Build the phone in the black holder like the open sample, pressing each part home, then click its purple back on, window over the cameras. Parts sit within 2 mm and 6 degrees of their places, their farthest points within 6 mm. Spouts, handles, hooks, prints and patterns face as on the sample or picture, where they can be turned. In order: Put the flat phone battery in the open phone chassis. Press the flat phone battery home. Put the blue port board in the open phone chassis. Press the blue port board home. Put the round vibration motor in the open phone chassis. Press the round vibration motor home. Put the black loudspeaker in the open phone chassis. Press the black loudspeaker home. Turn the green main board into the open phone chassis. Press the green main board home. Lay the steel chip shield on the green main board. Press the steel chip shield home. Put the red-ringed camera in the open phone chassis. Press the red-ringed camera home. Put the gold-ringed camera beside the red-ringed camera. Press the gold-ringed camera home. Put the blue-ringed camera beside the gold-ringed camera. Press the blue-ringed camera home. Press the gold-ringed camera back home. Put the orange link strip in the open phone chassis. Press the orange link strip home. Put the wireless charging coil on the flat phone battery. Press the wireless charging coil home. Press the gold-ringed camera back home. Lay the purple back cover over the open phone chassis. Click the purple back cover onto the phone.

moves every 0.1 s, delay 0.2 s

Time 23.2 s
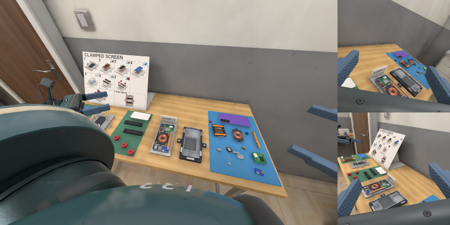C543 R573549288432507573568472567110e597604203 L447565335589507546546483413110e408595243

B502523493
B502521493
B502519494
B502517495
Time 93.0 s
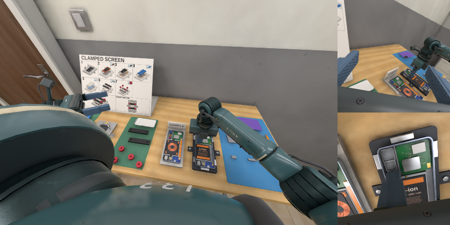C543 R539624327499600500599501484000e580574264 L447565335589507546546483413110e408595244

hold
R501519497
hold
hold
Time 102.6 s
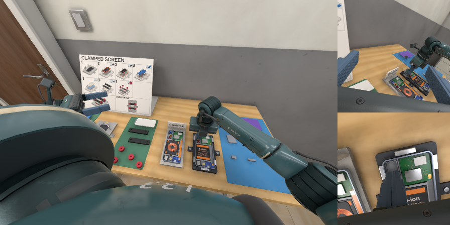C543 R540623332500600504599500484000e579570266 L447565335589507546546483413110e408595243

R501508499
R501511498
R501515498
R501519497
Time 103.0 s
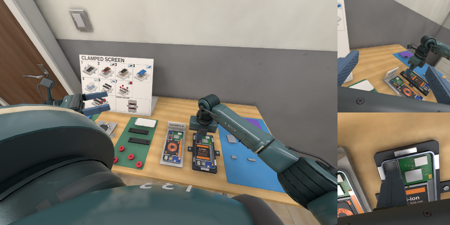C543 R540624332499600500599501485000e578569267 L447565335589507546546483413110e408595244

hold
R501520497
hold
hold
R501509498
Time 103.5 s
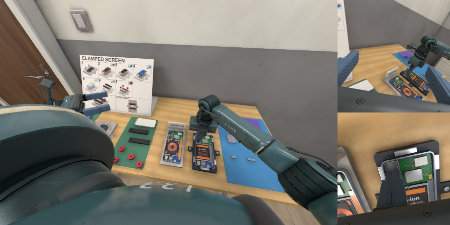C543 R540624332499600501599501485000e578570267 L447565335589507546546483413110e408595244

R500499500
R500496500
R501494500500500500529
R504491500501501500500
R511489501503503500500
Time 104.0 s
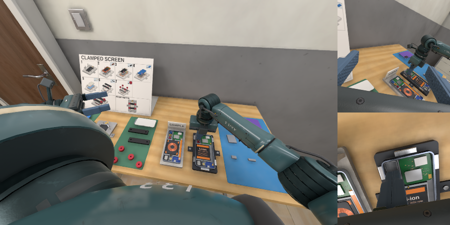C543 R540623331500600500599500484000e578568267 L447565335589507546546483413110e407595243

R525491502506506499500
R539494503508509498500
R549497504510511497500
R554498504511512496500
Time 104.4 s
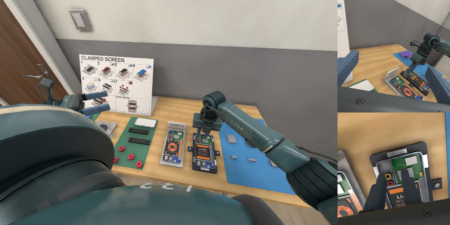C543 R547619332501600505598501479029e586568264 L447565335589507546546483413110e408595243

R555499504511512496500
R556499504512513496500
R556500504512513495500
R554500503511513494500
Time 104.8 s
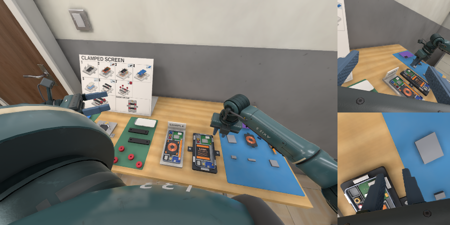C543 R569618334508598520592500462029e600569254 L447565335589507546546483413110e408595243

R554500503510513494500
R555501503510513493500
R555504504510512492500
R554506504510512492500
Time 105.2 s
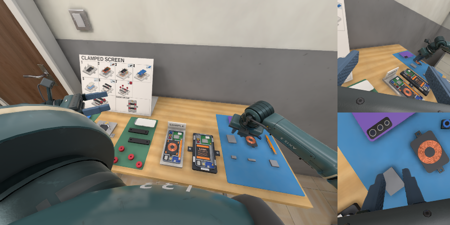C543 R592618335521592533584500445029e608569246 L447565335589507546546483413110e408595243

R550507503509512493500
R544507502507510493500
R530506502505507495500
R517503501503504497500
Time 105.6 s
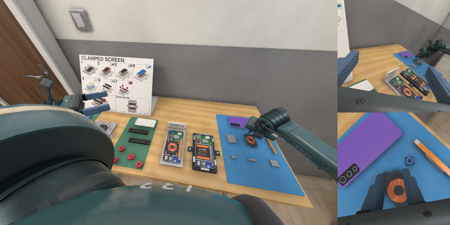C543 R614621336537584539573500431029e611570242 L447565335589507546546483413110e407595243

R506501500
R502500500
hold
hold
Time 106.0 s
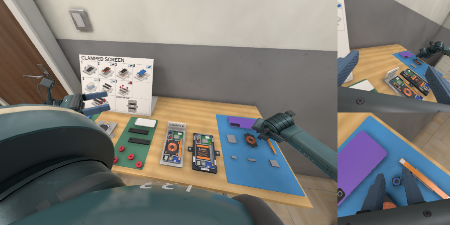C543 R621622337542581541569500428029e611570241 L447565335589507546546483413110e408595243

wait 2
R500504500500501500497
R500508500
R500510500
R500508500500500500497
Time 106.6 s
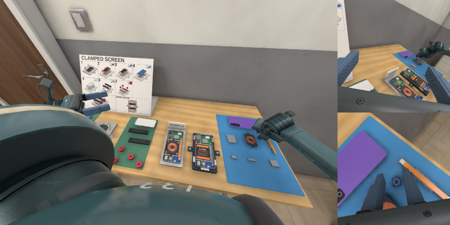C543 R621623337543581540569500427026e610571241 L447565335589507546546483413110e408595243

R500506500
R499504500
hold
R500501500
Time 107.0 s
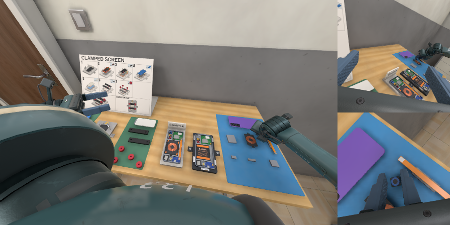C543 R621626337543581540569500427023e610572241 L447565335589507546546483413110e408595243

R500500500500500500497
hold
R500500500500500500497
hold
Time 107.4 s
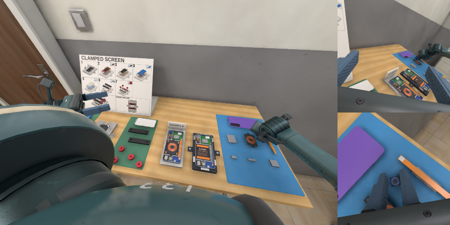C543 R621626337543581540569500427020e610572241 L447565335589507546546483413110e408595243

R500500500500500500497
hold
R500500500500500500497
hold
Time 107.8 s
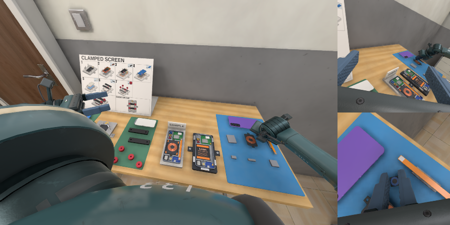C543 R621626337543581540569500427015e610572241 L447565335589507546546483413110e408595243

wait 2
R500495500
R500490500
R496484500500499500500
R490482500500497500500
R476484500500494500500
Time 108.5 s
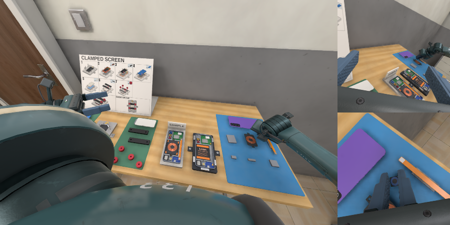C543 R620623337542581540569500428015e611571241 L447565335589507546546483413110e407595243

R463489500500491500500
R451494501500489500500
R447498501500488500500
R445501500500488500500
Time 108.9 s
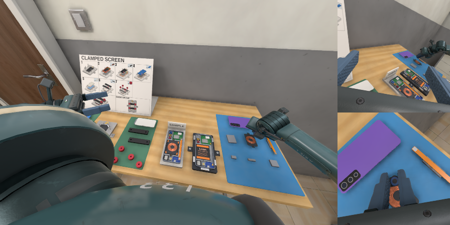C543 R606617337537581545577500436015e611570241 L447565335589507546546483413110e408595243

R445501500500487500500
R446500500500487500500
R446500500499487500500
R445501500499487500500
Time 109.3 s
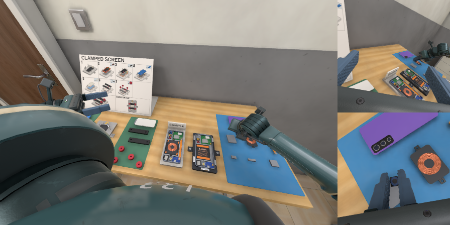C543 R583617337529581552588500452015e607573245 L447565335589507546546483413110e408595243

R444502500500487501500
R445504500500488501500
R446505500500488500500
R449506500500488500500
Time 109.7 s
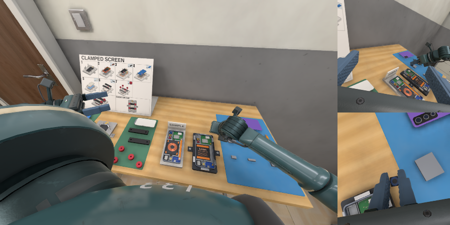C543 R560618337518581555595500469015e599575250 L447565335589507546546483413110e407595243

R455506500500489500500
R470505500500492500500
R483502500
R494501500
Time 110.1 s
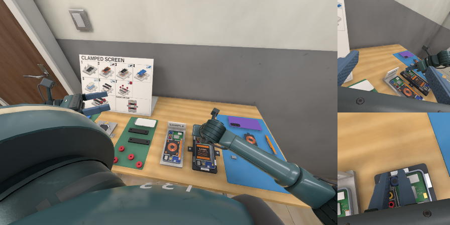C543 R542621337510581557599500483015e592577255 L447565335589507546546483413110e408595243

hold
hold
hold
R500501500
R500503500500499500500
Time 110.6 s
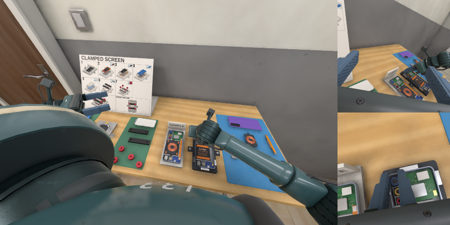C543 R540621337509581558599500484015e591577256 L447565335589507546546483413110e408595243

R500505500
R501504500500500500504
R501503500
hold
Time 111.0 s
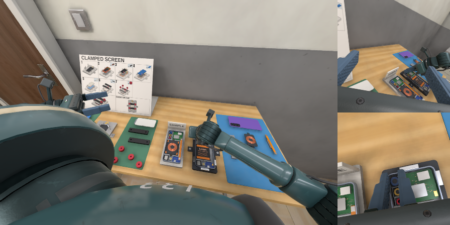C543 R540622337509581558599500485018e591578255 L447565335589507546546483413110e407595243

hold
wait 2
R500498500497500500500
R500497500493500501497
R500497500489500502500
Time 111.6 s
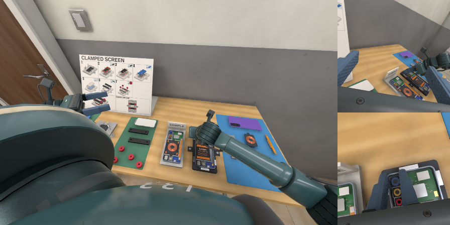C543 R540622337509582556599500484019e591578255 L447565335589507546546483413110e408595243

R500499499487500502497
R500500498485500502500
R499501498484500503497
R499501498484500503500
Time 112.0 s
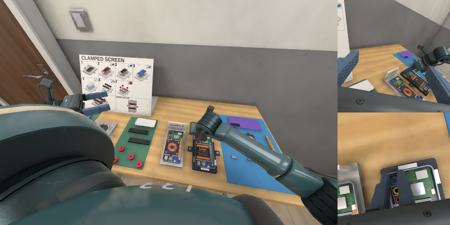C543 R540622336507591541599500484013e588575259 L447565335589507546546483413110e408595243

R500501498485500503497
R500501498485500502500
R500501498485500502497
R499502498485500503500
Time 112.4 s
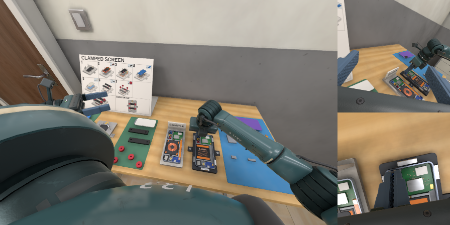C543 R540622336503598519599500484003e582571264 L447565335589507546546483413110e407595243

R500502497485500503500
R500503498
R500505499497500500500
R500508499
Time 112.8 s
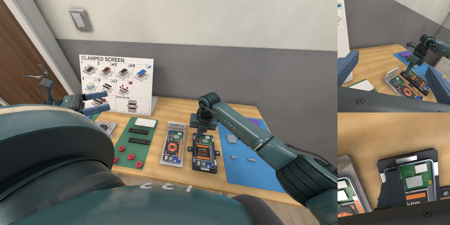C543 R540623335499600500599501484000e575568268 L447565335589507546546483413110e408595243

R500511498
R501515498
R501518497
R501519497
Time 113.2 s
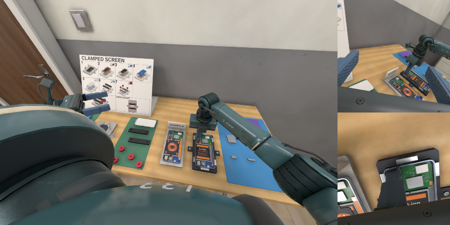C543 R540624335500600501599500484000e575568269 L447565335589507546546483413110e408595244

hold
hold
R501508498
R501499500
R501496501
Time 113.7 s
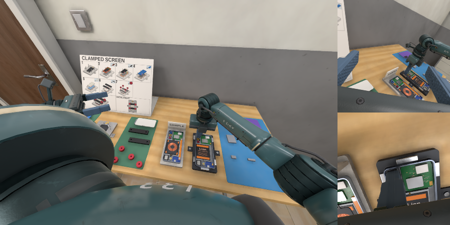C543 R540624335500600501599500484000e575568268 L447565335589507546546483413110e408595244

R501494500500500500522
R503491499
R509489500502500500500
R523490499505500499500
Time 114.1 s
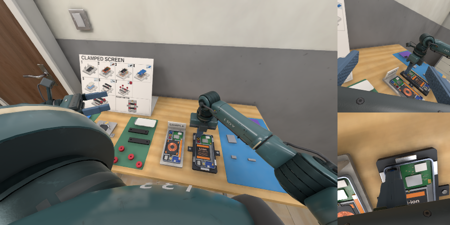C543 R541621335500600500599500484008e576567268 L447565335589507546546483413110e408595244

R537493498508500499500
R546497497509500499500
R550499496510500498500
R551499496510500498500
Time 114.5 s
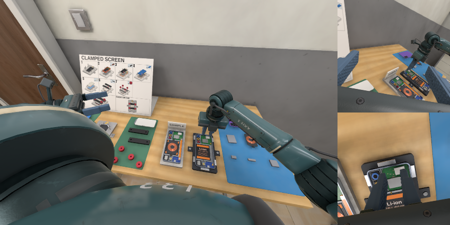C543 R554618334501599510599501484022e589567262 L447565335589507546546483413110e407595244

R552499496511500498500
R552499496511500498500
R551500496510500499500
R552500496510500499500
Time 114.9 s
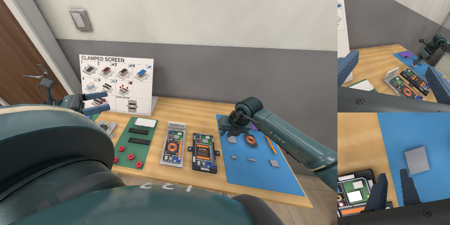C543 R576618332504597525599500484022e605568250 L447565335589507546546483413110e407595243

R552500496510501498500
R552500495511501498500
R550501495511500498500
R552502496511500498500
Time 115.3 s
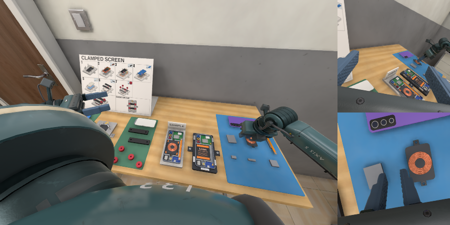C543 R597618330506592540599501484022e615569236 L447565335589507546546483413110e407595243

R550504496510500498500
R548506496509500498500
R543506496509500498500
R529504497506500499500
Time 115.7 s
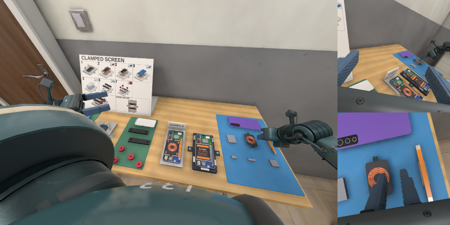C543 R618619328508585553599500484022e620570225 L447565335589507546546483413110e407595243

R515502498503500500500
R506500500
hold
hold
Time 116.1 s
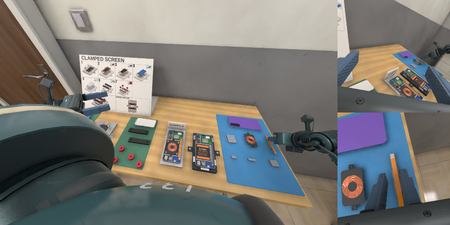C543 R627620327509581558599500484022e621570221 L447565335589507546546483413110e408595243

hold
hold
hold
R499501500
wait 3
R500504500501500500497
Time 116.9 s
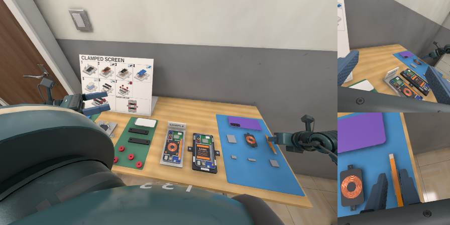C543 R627621327509581558599500484022e621570221 L447565335589507546546483413110e408595243

R500508500
R500509500500501500497
R500508500
R500506500
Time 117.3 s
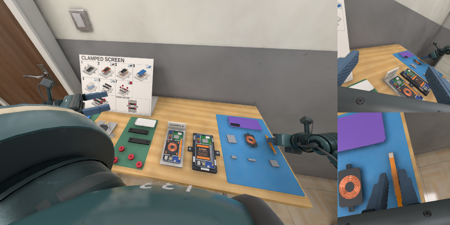C543 R627623327509581558599501483016e621571221 L447565335589507546546483413110e407595243

R500505500
hold
hold
R500500500500499500497
